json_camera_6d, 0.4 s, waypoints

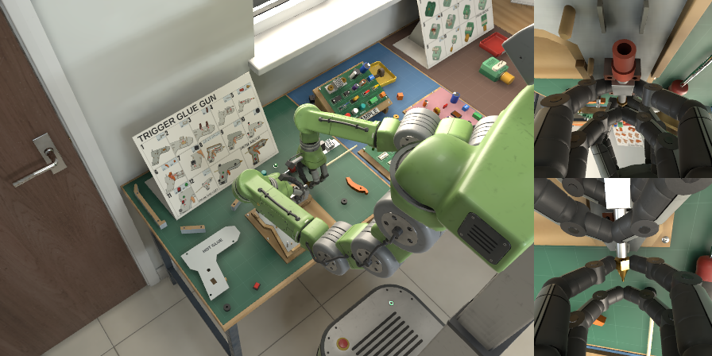R 146 7 1500, 12 69 71, -59 -53 61, 9, tips 18 -13 146, 18 12 146, -18 6 144, -18 -5 143. L 91 37 1467, 55 6 83, -61 -64 46, 13, tips 18 14 145, 18 -15 145, -18 -5 145, -18 4 145. Base. Camera 2009, 0 -58 -81
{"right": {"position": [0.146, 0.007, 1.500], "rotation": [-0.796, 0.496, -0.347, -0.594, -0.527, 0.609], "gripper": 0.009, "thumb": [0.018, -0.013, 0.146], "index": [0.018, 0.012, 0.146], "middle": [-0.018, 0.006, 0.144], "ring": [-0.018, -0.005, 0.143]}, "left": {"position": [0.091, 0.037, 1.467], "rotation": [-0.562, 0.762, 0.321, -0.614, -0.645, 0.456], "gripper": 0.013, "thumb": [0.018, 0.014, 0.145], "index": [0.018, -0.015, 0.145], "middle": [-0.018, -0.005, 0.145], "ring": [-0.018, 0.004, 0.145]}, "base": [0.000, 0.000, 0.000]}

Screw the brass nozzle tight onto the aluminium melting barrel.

{"right": {"position": [0.147, 0.008, 1.498], "rotation": [-0.796, 0.494, -0.350, -0.605, -0.676, 0.421], "gripper": 0.013, "thumb": [0.018, -0.014, 0.146], "index": [0.018, 0.014, 0.146], "middle": [-0.018, 0.008, 0.144], "ring": [-0.018, -0.007, 0.144]}, "left": {"position": [0.093, 0.042, 1.471], "rotation": [-0.559, 0.764, 0.321, -0.611, -0.642, 0.462], "gripper": 0.000, "thumb": [0.018, -0.014, 0.129], "index": [0.017, 0.026, 0.119], "middle": [-0.018, 0.033, 0.116], "ring": [-0.018, -0.034, 0.115]}, "base": [0.000, 0.000, 0.000]}
